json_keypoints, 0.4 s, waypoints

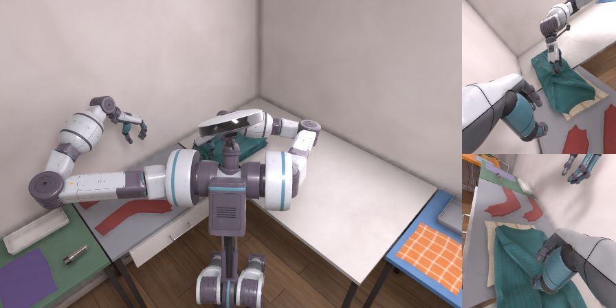R 512 201 109, 0 2 -100, -11 99 2, 34, tips 21 31 153, 30 85 155, 6 86 154. L 412 521 307, -8 7 -99, -74 67 10, 40, tips 21 -28 153, 30 -88 154, 6 -88 154. Base. Camera -788 -133 1292, 74 10 -66, 9 -99 -5
{"right": {"points": [512.0, 198.8, 229.2, 515.1, 173.8, 108.8, 509.2, 227.6, 109.7], "thumb": [21.4, 30.8, 153.3], "index": [29.8, 84.9, 154.7], "middle": [5.7, 85.6, 154.3]}, "left": {"points": [421.1, 512.4, 426.3, 389.9, 540.7, 310.0, 434.1, 500.7, 303.8], "thumb": [21.5, -28.0, 153.0], "index": [29.8, -88.4, 154.2], "middle": [5.7, -88.2, 154.3]}, "base": [0.0, 0.0, 0.000]}

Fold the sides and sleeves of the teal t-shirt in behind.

{"right": {"points": [512.4, 202.3, 221.6, 515.4, 178.7, 101.0, 508.9, 232.3, 102.4], "thumb": [21.4, 30.5, 153.4], "index": [29.8, 85.1, 154.7], "middle": [5.7, 85.5, 154.3]}, "left": {"points": [416.7, 515.7, 427.3, 386.4, 544.7, 310.9, 430.7, 504.4, 304.9], "thumb": [20.9, -27.2, 153.1], "middle": [5.8, -88.7, 153.7]}, "base": [0.1, 0.0, 0.000]}
